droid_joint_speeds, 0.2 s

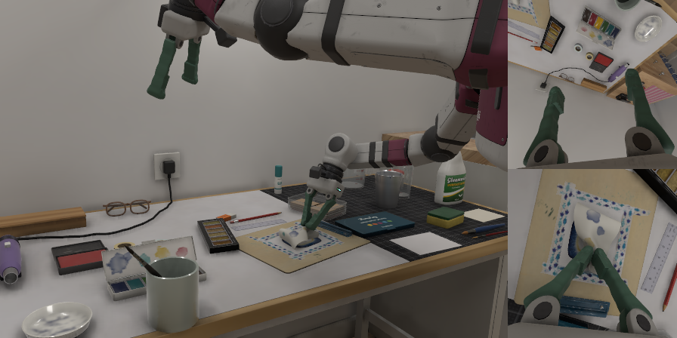R joints 4 50 66 -98 71 -81, 407 -392 790, 29 41 -86, 82 -57 1, 1. L joints 92 3 38 -157 101 -156, 603 -48 1141, 33 -21 -92, 9 98 -18, 100. Torso joints 750. Camera 258 682 1169, 26 -94 -22, -96 -27 2

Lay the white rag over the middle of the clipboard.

[-0.01, 0.00, -0.02, 0.01, -0.01, -0.03, 0.95, 0.00, 0.00, -0.01, 0.00, 0.00, 0.00, 0.00, 0.000]
